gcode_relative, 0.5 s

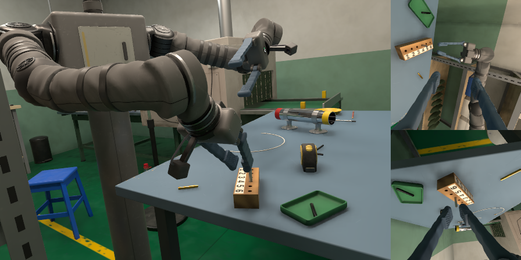R 654 11 93, -19 68 -70, -96 -28 -1, 16. L 558 137 257, 31 -84 -45, 13 -43 89, 70. Camera 1023 -377 283, -78 59 -21, 62 78 -10

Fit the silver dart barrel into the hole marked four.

T1 G91 G1 X6.9 Y-25.9 Z36.6 A0.0 B-0.1 C-0.1 S16.0
